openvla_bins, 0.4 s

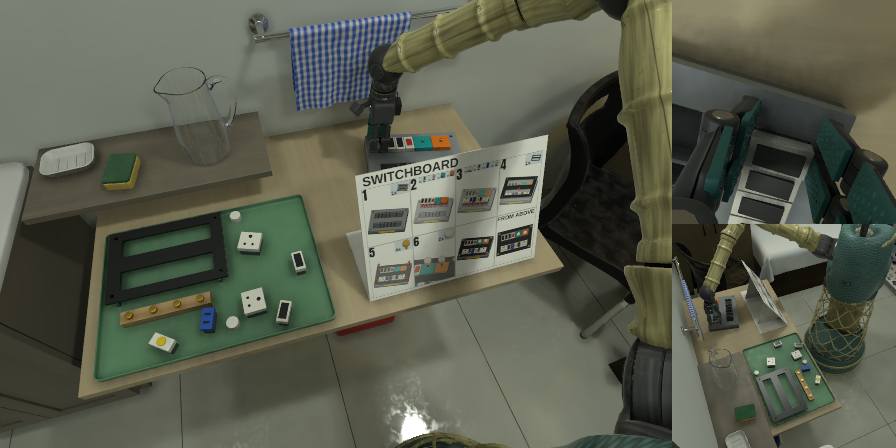R 117 -237 1052, 0 57 82, -6 -82 57, 46. Base. Camera 800, 0 -57 -82

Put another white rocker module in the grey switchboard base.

128 131 132 128 128 128 77 128 128 128
